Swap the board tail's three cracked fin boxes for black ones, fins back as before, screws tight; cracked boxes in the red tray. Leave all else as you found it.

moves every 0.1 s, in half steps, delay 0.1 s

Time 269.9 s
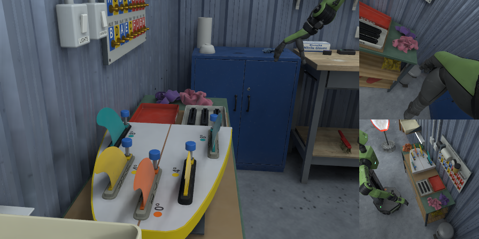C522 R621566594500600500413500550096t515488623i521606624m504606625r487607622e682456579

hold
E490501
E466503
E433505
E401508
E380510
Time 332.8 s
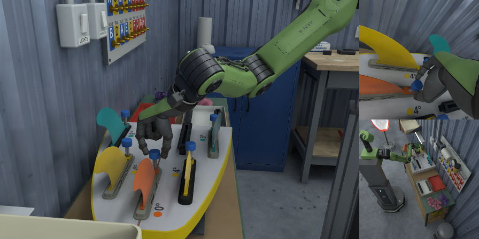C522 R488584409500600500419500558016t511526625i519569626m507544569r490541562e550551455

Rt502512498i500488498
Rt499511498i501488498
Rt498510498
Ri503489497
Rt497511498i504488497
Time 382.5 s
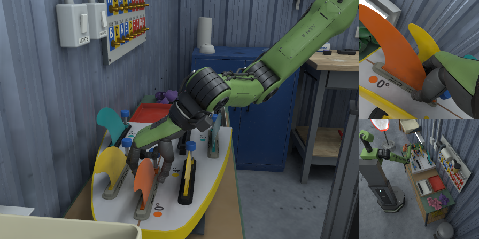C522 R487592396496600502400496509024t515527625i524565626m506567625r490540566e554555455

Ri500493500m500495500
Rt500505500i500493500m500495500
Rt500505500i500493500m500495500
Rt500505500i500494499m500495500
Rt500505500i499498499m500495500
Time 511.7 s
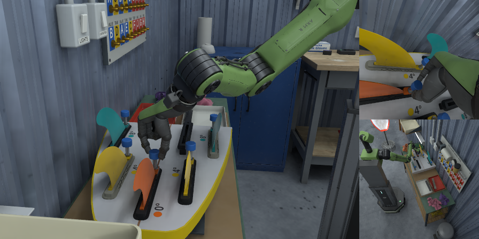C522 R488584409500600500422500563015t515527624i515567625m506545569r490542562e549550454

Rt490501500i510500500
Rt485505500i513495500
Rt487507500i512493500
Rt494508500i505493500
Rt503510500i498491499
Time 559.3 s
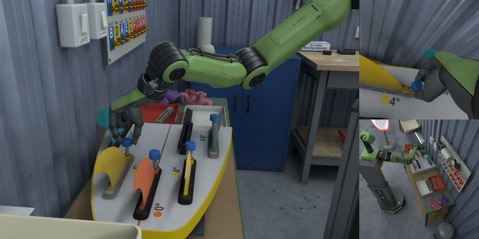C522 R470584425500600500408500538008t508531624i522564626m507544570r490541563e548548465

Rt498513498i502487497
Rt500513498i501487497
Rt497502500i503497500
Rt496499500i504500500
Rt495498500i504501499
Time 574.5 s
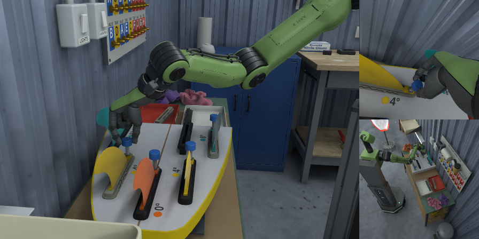C522 R470584425500600500408500538004t504534625i527562626m506545569r490541561e548548465

Rt495500500i503501500
Rt495498500i504502500m500500501
Rt499496500i501504500
Rt506493500i494507500
Rt514492500i487507500
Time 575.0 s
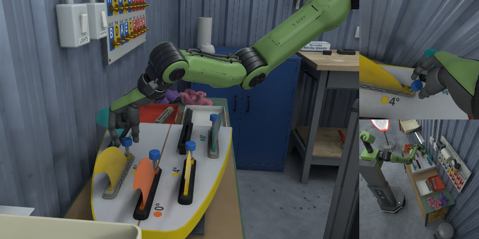C522 R470584425500600500408500538007t499533625i530564626m506545570r490541562e548548465

Rt516494499i485505499
Rt511499499i490500499
Rt505505499i497494499
Rt502511498i501489499
Rt501512498i502488499
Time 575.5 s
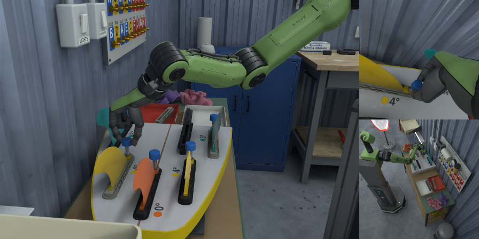C522 R470584425500600500408500538012t516529624i515567625m507544570r490541562e548548465

Rt498511498i502489498
Rt497510497
Rt496511497i503489497
Rt496512497i504489497
Rt496513498i505488497
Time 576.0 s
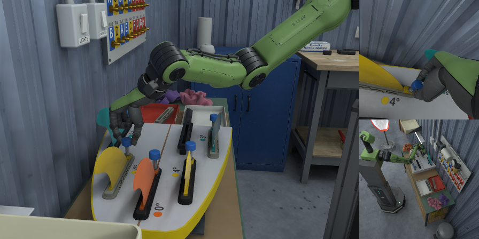C522 R470584425500600500408500538010t512530624i518565626m506545570r490541562e548548465

Rt496514498i505488497
Rt497515498i503487497
Ri502487497
Rt501513498i500487497
Rt496501500i503499500
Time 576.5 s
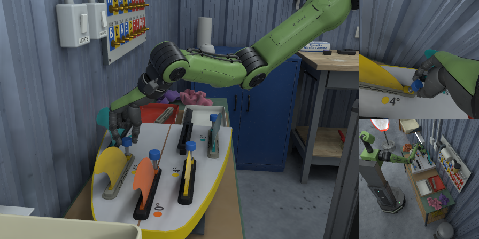C522 R470584425500600500408500538003t503535625i528561626m506545570r490541562e548548465

Rt495498500i504502500
Rt496496500i502504500
Rt503494500i497506500
Rt511492500i490508500
Rt516493500i485507500
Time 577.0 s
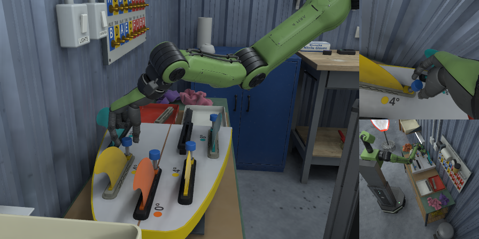C522 R470584425500600500408500538008t501532625i528566626m506545570r490541562e548548465

Rt513496499i488503499
Rt507502499i494496499
Rt502509498i499490498
Rt501512498i501487498
Rt498511498
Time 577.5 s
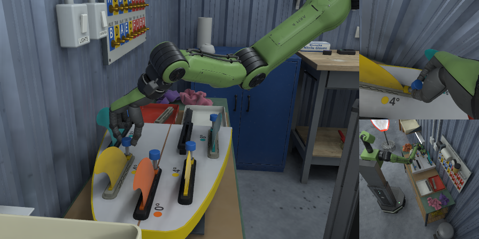C522 R470584425500600500408500538011t516530624i515566625m507544570r490541562e548548465

Ri502490498
Rt497510498i503489498
Rt496511497i504489497
Rt495512497i505488497
Rt495513498i505488497
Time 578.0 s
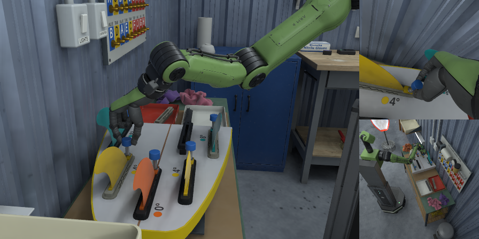C522 R470584425500600500408500538009t511531624i519565626m506545570r490541562e548548465

Rt496514498i504487497
Rt498515498i502487497
Ri500487497
Rt496502500i503497500
Rt496499500i505500500
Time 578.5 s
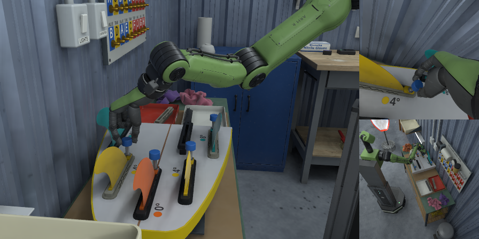C522 R470584425500600500408500538002t502536624i527561626m506545570r490541562e548548465

Rt496498500i504502500
Rt500496500i499505500
Rt508493500i493507500
Rt514492500i486507500
Rt515494500i486505500
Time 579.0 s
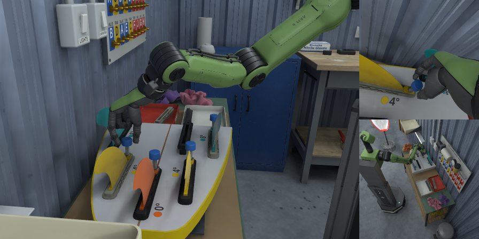C522 R470584425500600500408500538013t507529625i523569626m506545570r490541562e548548465

Rt510500499i492500499
Rt505507498i498493498
Rt501512498i501488498
Rt498511498i501488498
hold
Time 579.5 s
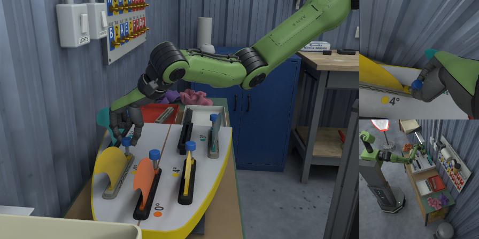C522 R470584425500600500408500538010t515530624i515566626m506545570r490541562e548548465

Rt497510497i502489497
Rt497511497i504489497
Rt495512497i505489497
Rt495513498i505488497
Rt496514498i505487497
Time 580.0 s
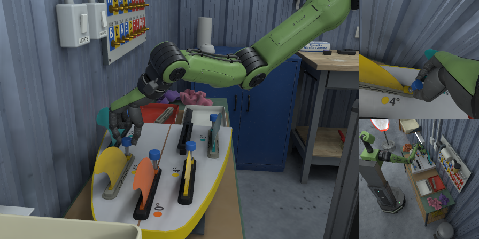C522 R470584425500600500408500538009t509531624i521565626m506545570r490541562e548548465

Rt497515498i503487497
Ri501487497
Rt496503500i503497500
Rt496501500i504500500
Rt495499500i504502500
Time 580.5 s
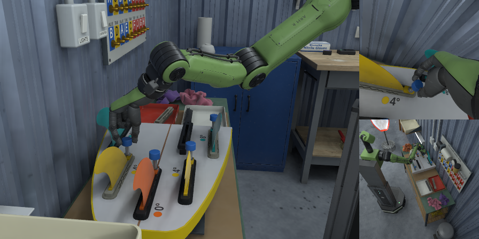C522 R470584425500600500408500538003t501535625i528561626m506545570r490541562e548548465

Rt498497500i501503500
Rt505493500i496506500
Rt512492500i488507500
Rt516493500i485506500
Rt512497499i489502499
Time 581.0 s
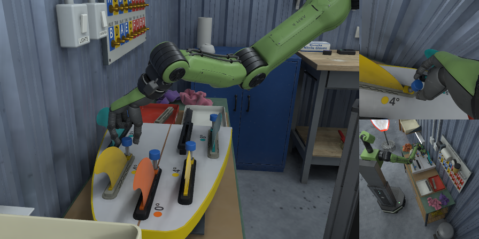C522 R470584425500600500408500538013t507528625i522569626m506545570r490541562e548548465

Rt507504499i496496499
Rt502510498i500490499
Rt501512497i502487498
Rt498511498
hold
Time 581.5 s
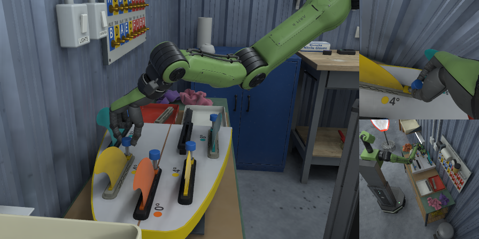C522 R470584425500600500408500538010t516530624i516566626m506545570r490541562e548548465

Rt497511497i503489497
Rt496512497i504489497
Rt495513497i505488497
Rt496513498i505487497
Rt497514498
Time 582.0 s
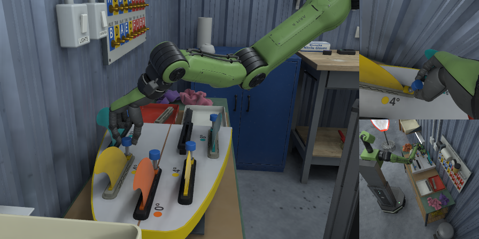C522 R470584425500600500408500538008t509531624i521565626m506545570r490541562e548548465

Rt499514498i502487497
Rt501514498
Rt496502500i503498500
Rt495499500i504502500
Rt496497500
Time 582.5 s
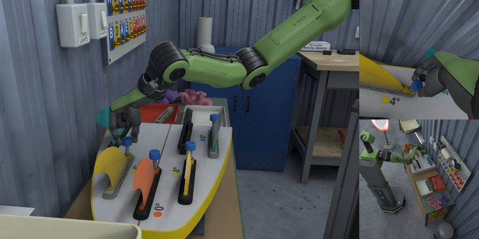C522 R470584425500600500408500538002t501536625i529561626m506545570r490541562e548548465

Rt501495500i498505500
Rt509492500i491508500
Rt515492500i485507500
Rt515495500i487504500
Rt509501499i493498499
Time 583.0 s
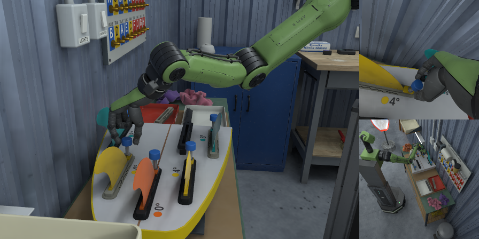C522 R470584425500600500408500538016t513526625i517570626m506545570r490541562e548548465

Rt504508498i499492499
Rt501512497i501487498
Rt498511498i501489498
hold
Rt497511498i503490498
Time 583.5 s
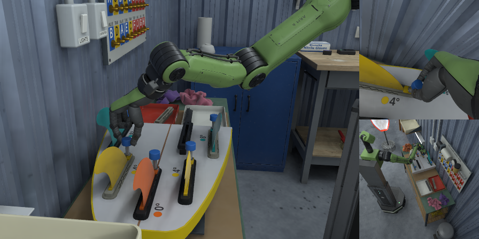C522 R470584425500600500408500538010t516530624i515566625m507545570r490541562e548548465

Rt496511497i504489497
Rt495512497i505488497
Rt495513498i505488497
Rt496514498i504487497
Rt498515498i503487497
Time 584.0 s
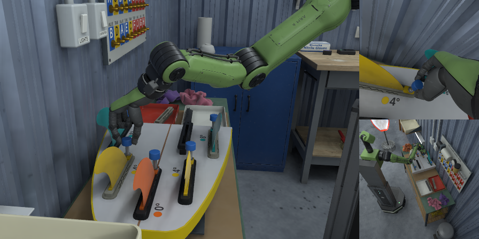C522 R470584425500600500408500538007t506533625i524564626m506545570r490541562e548548465

Rt500514498i501487497
Rt496503500i503497500
Rt495499500i503500500
Rt495498500i504502500
Rt499496500i500504500
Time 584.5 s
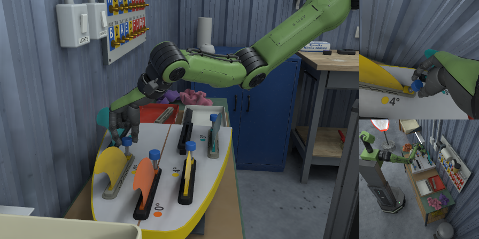C522 R470584425500600500408500538003t499535625i530561626m506545570r490541562e548548465

Rt506493500i494507500
Rt514492500i487508500
Rt516493499i486505499
Rt512498499i491500499
Rt505505499i496494499
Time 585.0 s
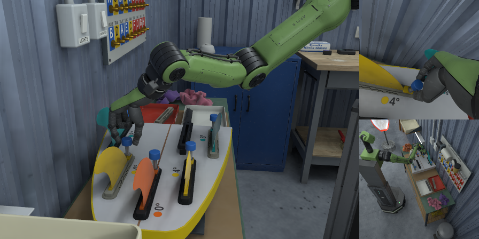C522 R470584425500600500408500538016t513526624i517570625m506545570r490541562e548548465

Rt501511498i500489499
Rt500512498i501488498
Rt498510498i502489498
Rt497510498
Rt496511497i504489497
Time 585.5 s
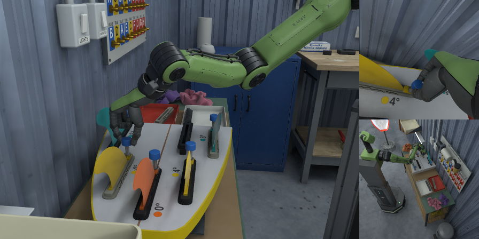C522 R470584425500600500408500538010t515530624i515566626m507544570r490541562e548548465

Rt496512497i505489497
Rt495513498i505488497
Rt496514498i504488497
Rt497514498i503487497
Rt499514498i502487497
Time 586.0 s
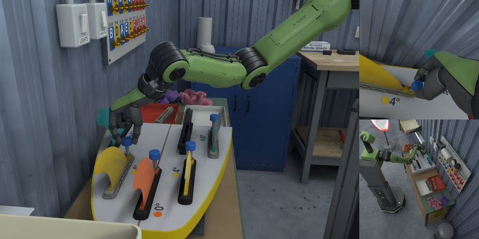C522 R470584425500600500408500538006t505533625i525563626m506545570r490541562e548548465

Rt501514498i500487497
Rt496501500i503499500
Rt495498500i504502500
Rt497497500i503503500
Rt503494500i497506500
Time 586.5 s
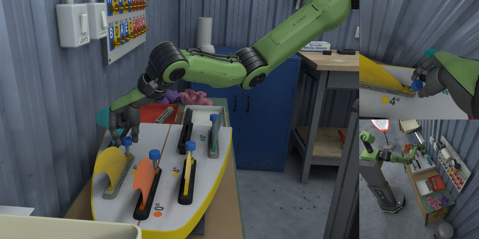C522 R470584425500600500408500538004t498534625i531562626m506545570r490541562e548548465

Rt511492500i490508500
Rt516492500i485507500
Rt513496499i488502499
Rt507503499i494496499
Rt502509498i499490499
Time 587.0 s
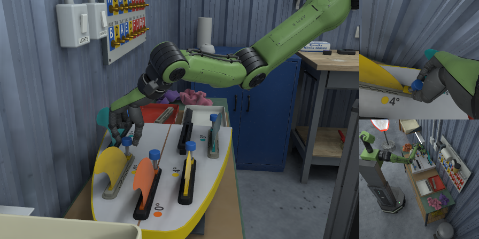C522 R470584425500600500408500538016t515526624i515570625m506545570r490541562e548548465

Rt501513498i501488499
Rt498511498i501489498
hold
Rt497511497i503489497
Rt496511497i505489497
Rt495512497i506488497
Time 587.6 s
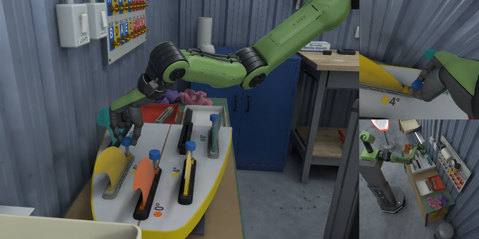C522 R470584425500600500408500538010t514530625i515566626m507545570r490541562e548548465

Rt495514498i505488497
Rt497514498i504487497
Rt499514498i502487497
Rt500514498i500487497
Rt496502500i502498500
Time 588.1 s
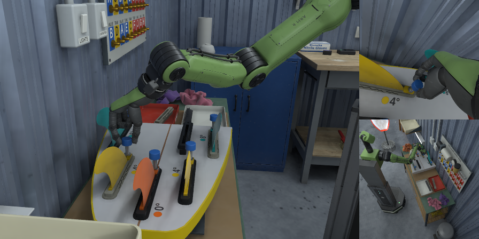C522 R470584425500600500408500538004t504534624i526562626m506545570r490541562e548548465

Rt495499500i504501500
Rt496498500i504502500
Rt501496500i500505500
Rt508493500i492507500
Rt514492500i486507500
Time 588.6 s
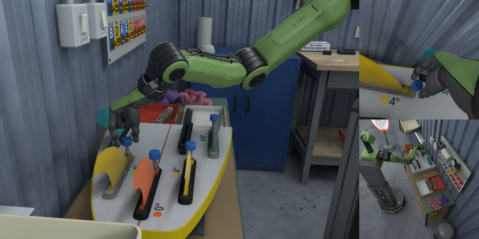C522 R470584425500600500408500538005t498534625i531563626m506545570r490541562e548548465

Rt515494499i486505499
Rt510500499i492499499
Rt504506499i497493499
Rt501511498i501488498
Rt498511498i502488498
